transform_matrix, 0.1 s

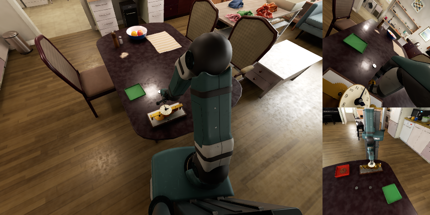R 517 109 157, 1 0 -100, 98 20 1, 4, tips 16 33 124, 16 60 126, 6 45 63. Base. Camera 9 168 863, 54 -4 -84, -8 -100 0
matrix: -0.200 0.980 0.007 0.517 0.980 0.200 0.002 0.109 0.001 0.008 -1.000 0.157; gripper: 0.004; thumb: 0.016 0.033 0.124; index: 0.016 0.060 0.126; middle: 0.006 0.045 0.063
base: 0.000 0.000 0.000

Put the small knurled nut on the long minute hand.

matrix: -0.198 0.980 -0.001 0.491 0.980 0.198 0.003 0.100 0.003 0.000 -1.000 0.159; gripper: 0.000; thumb: 0.016 0.044 0.121; index: 0.018 0.049 0.123; middle: 0.006 0.045 0.062
